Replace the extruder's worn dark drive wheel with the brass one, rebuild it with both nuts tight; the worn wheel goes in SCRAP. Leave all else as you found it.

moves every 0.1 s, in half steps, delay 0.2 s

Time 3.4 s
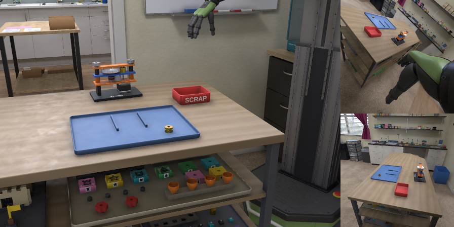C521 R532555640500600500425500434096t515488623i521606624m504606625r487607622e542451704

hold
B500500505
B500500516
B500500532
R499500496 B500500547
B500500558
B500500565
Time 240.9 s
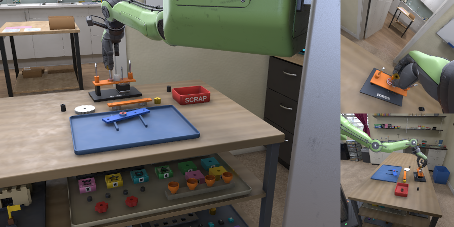C521 R444568549499600499470501595014t515530624i524559626m506560625r490543556e501524471

R500516500
R502524499
R500526500
R500526500
R500522500501498502500t501509498i499494498m500496499
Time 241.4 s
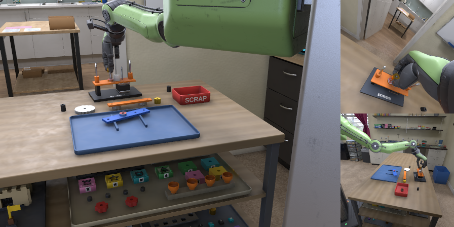C521 R444571549498600500470500595014t515530624i524559626m506560625r490543556e502525470

R500518500t500503499i500498499m500499499
R500512500t500499500i500501500m500501500
Rt500498500i500502500m500502500
Rt500497500i500504500m500503500
Rt500496500i500505500m500504500
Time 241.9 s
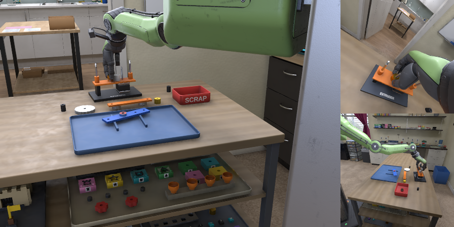C521 R444576549498600500469499595017t514529624i524560626m507561625r490543556e502526470

Ri499507500m500506500r500498504
R500500500t501499500r500497506
Rr500497507
Rr500499506
hold
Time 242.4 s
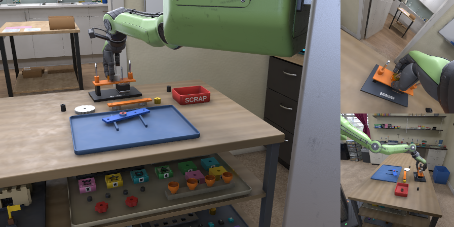C521 R444577549498600500469499595028t515525624i524568626m507567625r490540560e502526470

R500498500i500499500r500501503
R500486500
R500472500500502500500
R500454500
R500440497500504500500
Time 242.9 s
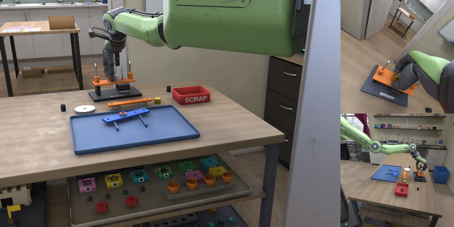C521 R444574549498600500469499595028t515525624i523568626m507568625r490540566e502526470

R501436494
R503442488499502498500t500497500i500504500m500504500
R510462467500502497500t500492500i500509500m500508500
R519488446
R525510426499498496500
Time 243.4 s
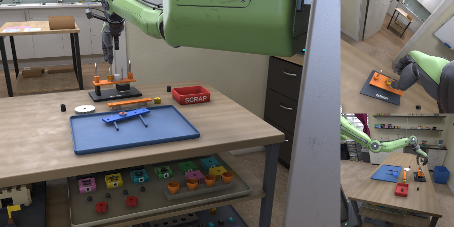C521 R444559547498600500472499596031t515524624i523569626m507570625r490540566e504527471

R528520414501494494500
R529530406501490494500
R531538402501488494500
R531542402501484494500
R529546403501480494500
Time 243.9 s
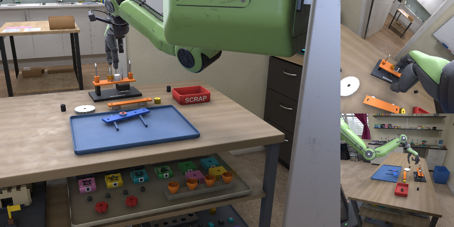C521 R452563525502600502467499594044t515518624i523576626m507576625r490540566e518544460

R529550406501478494500
R528554407501476494500
R525552416499474496500
R521548432499476496500
R512540453500484497500
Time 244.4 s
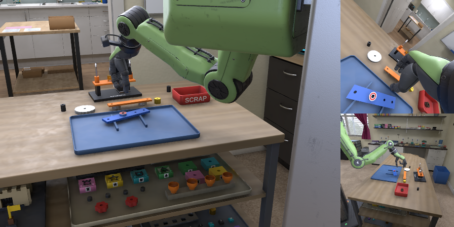C521 R461575502506600504451499587044t515518624i523576626m507576625r490540566e531554447

R506530475500490500500
R500516490
R499506496
hold
hold
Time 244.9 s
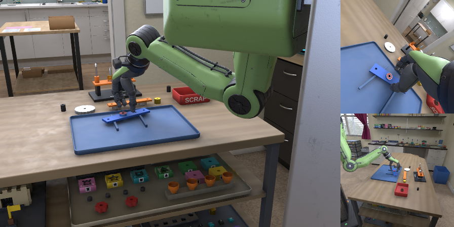C521 R464584491507600506439500579044t515518624i523576626m507576625r490540566e539559438

hold
R499506498
R498514497498502501500
R499522498498500501500
R500526500500498500500t500506500i500494500m500496500
R502524499500498500500m500495500
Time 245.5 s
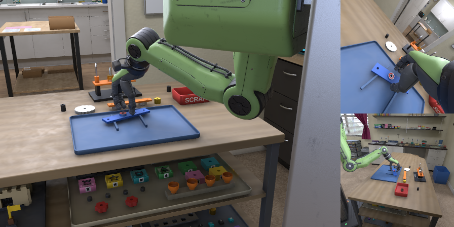C521 R464586490506600504440500580044t515518624i523576626m507576625r490540566e539559438

R502516499500498500500t500506500i500493500m500495500
R500508500t500505500i500493500m500495500
Rt500504500i500493500m500495500
Rt500499500i500498499m500495500
Rt500502500i500496499m500499500
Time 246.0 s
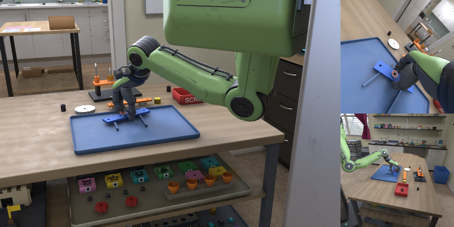C521 R464591490506600505438500579030t515524625i524568626m507569626r490540566e540559436

Rt501508499i500495499m500498499r500500499
Rt501514497i499494499m499497498r500500497
Rt501514496i499493498m499496498
R500498500t501514496i499492498m499494498r500500497
R500486500500502500500i499491498m500494498r500500497
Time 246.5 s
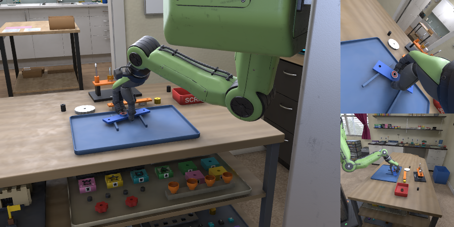C521 R464591490506600505438500579028t515525624i524567626m506568625r490541564e540559436

R498472501500504500500t502513497
R496456511500508500500r500500497
R492442526500512500500
R483438550500516500500r500501497
R477442572500520500500
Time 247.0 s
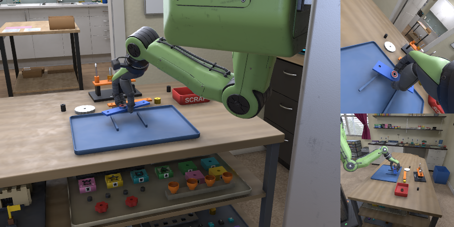C521 R464583492506600504442500582028t515525624i524567626m506567625r490541560e539559438

R475448586500522500500
R476450591500520500500r500501498
R475452594502516499500
R474456592502512499500
R474460592500510500500
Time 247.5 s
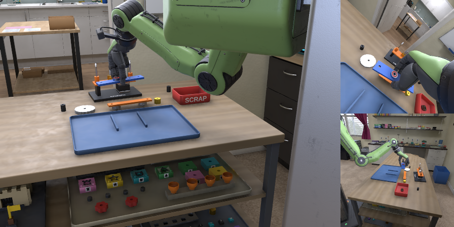C521 R456567516507600503459501591028t515525624i524567626m506567625r490542556e521547457

R475464594
R476470591503502500500
R477480582
R482492566501498502500
R488502547
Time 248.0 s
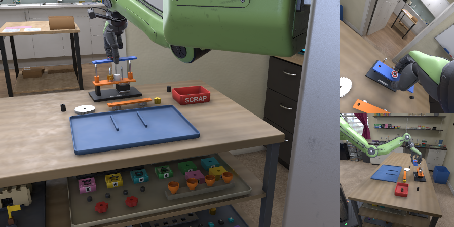C521 R449559541508600502464501593028t515525624i524567626m506567625r490542556e507530469

R493510528503496500500
R498512514
R501508504502496499500
R500504500
R499506498502498499500
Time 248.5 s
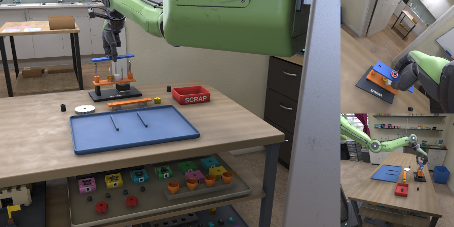C521 R447560548508600503461500592028t515525624i524566626m506567625r490542556e503525472

R499506498502498499500
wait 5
R500500500
hold
hold
hold
R500502503500504503500
R499504508499506506500
